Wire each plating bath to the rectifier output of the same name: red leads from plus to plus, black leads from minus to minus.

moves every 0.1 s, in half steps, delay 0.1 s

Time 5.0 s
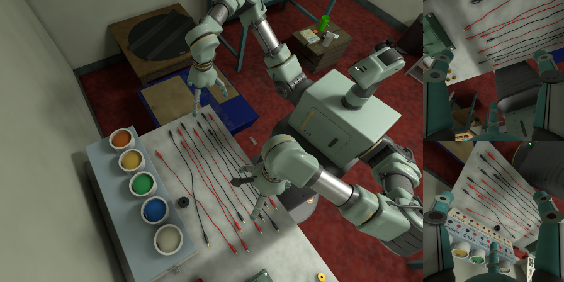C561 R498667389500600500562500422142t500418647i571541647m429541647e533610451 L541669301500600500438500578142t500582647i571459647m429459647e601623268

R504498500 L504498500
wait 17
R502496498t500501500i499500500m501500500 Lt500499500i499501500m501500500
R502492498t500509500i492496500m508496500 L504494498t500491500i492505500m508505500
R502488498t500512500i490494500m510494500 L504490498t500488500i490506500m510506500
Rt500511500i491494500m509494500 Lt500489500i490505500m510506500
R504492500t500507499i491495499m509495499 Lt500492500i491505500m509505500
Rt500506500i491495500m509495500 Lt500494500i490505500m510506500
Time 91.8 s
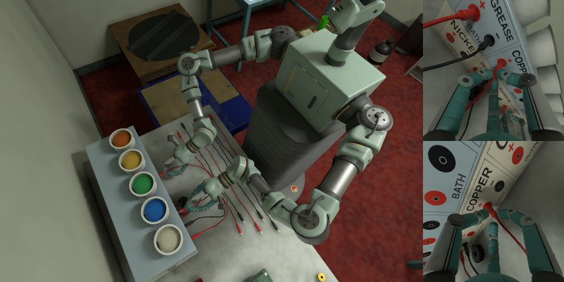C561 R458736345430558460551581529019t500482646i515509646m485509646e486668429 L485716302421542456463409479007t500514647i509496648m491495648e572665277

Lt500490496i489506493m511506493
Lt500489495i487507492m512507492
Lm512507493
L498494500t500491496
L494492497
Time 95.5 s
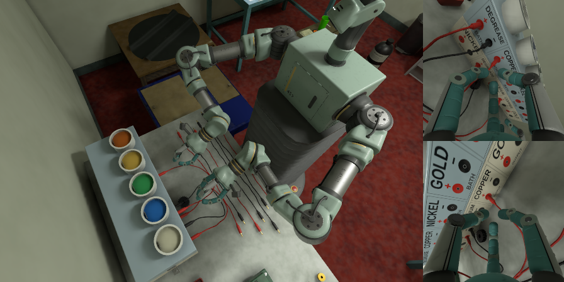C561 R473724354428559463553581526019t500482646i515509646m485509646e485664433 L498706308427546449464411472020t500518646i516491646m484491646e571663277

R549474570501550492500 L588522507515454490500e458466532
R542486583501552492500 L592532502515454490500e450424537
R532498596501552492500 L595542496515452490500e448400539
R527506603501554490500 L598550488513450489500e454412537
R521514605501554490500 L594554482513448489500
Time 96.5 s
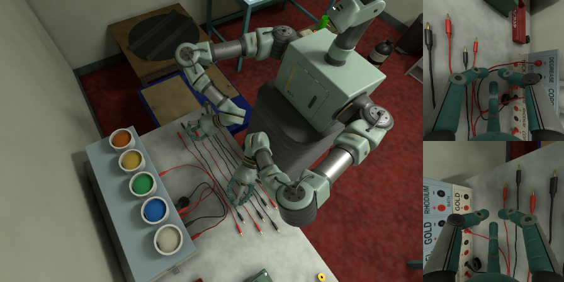C561 R485723386428568512567573486019t500482646i515509646m485509646e485655427 L530721305473565429480424438020t500518646i516491646m484491646e559650287

R490520523501536494500 L512528485511468493500
hold
hold
hold
hold
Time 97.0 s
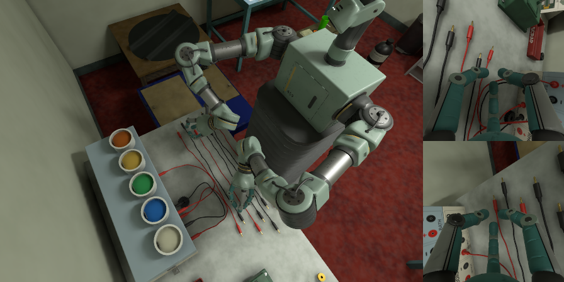C561 R483727392435571528565571472019t500482646i515509646m485509646e485654426 L533727303490570430490429430020t500518646i516491646m484491646e560652286

R488500497500512502500 L500502482498488500500
R474502495502526502500 L498508462496478500500e511518489
R463506492504538504500 L498514445494468499500
R459506490506544505500 L498518441494464499500
R461506490506546505500 L500522444494460499500
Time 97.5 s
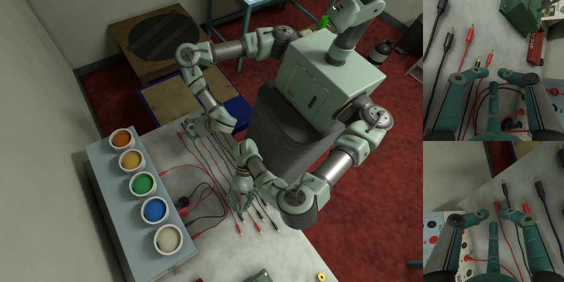C561 R480727392437570534561571467019t500482646i515509646m485509646e485654424 L533728299496569428496428431020t500518646i516491646m484491646e561653285

R465506492504546504500e510510461 L499522450494460499500
R470508495504546504500e510510461 L498524458494460499500
R474510495504546504500e512514459 L498526464492460499500
R478510496503546506500e513514457 L499530472492460499500
R483510494503546506500 L499530476492462499500
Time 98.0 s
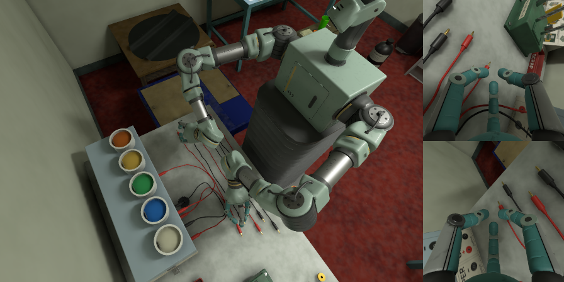C561 R474729390449567554547574453019t500482646i515509646m485509646e487654417 L533733289515567427512425435020t500518646i516491646m484491646e561656285

R486510497504542504500 L498532482494464499500
R492512497504536504500 L501532488496468500500
R496512500502526502500 L501530494496478500500
R500516500 L500526498
R500516502 L492522497
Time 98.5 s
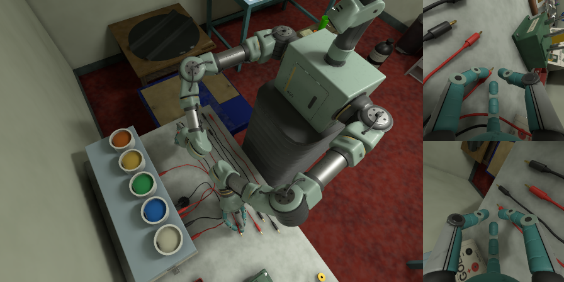C561 R471732390462564567531577444019t500482646i515509646m485509646e489656410 L533739285532563430526423442020t500518646i516491646m484491646e558661289

R502516502 L481516492
R502514500 L473512489
R502514500 L473510489i500496501
R502514498 L483502492i500495502
R502512500 L492490499500500502500i501494502
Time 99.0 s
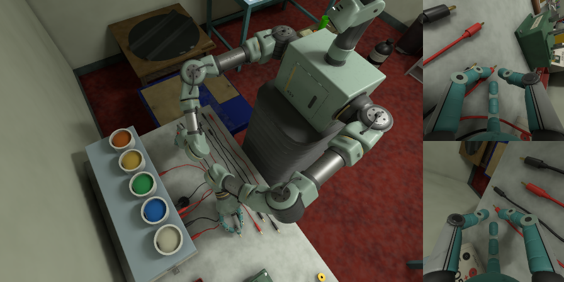C561 R471735390464564568529577443019t500482646i515509646m485509646e490659409 L529742284534563430527422443018t500518646i515496645m484491646e557665292

R502510500 L492474515i501493502
R502508502 L489462529502500502500i500493501
L489466531i499494501
Li499500500
Li500502499
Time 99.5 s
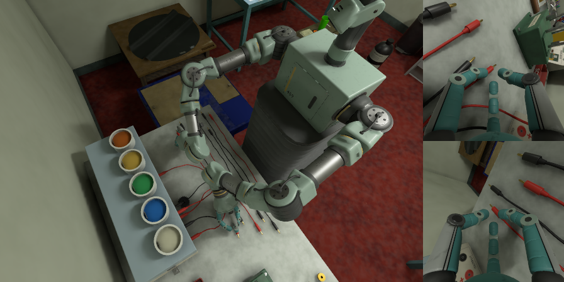C561 R471737390464564568530577443019t500482646i515509646m485509646e490661409 L527739286533564430527423443021t500518646i516488647m484491646e555662293

Li500503499
L502496502
hold
hold
hold
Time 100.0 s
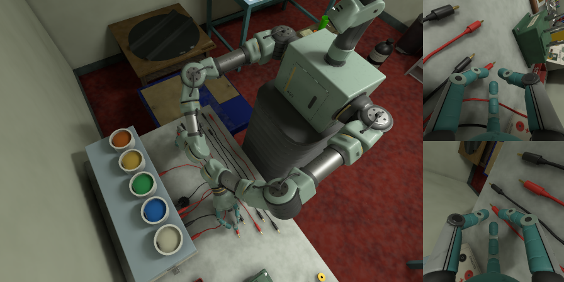C561 R471738390464564568530577443019t500482646i515509646m485509646e490661409 L527738288533564431527423442020t500518646i516491647m484491646e555661294

hold
hold
R502492500502500502500t500501500i499499500m501499500 L513500495500508502500
R500486500504498502500t500504499i495497498m505497498 L523504488498514502500e521516476
R500482498506498503500t500501499i498499499m502499499 L528510485498522502500
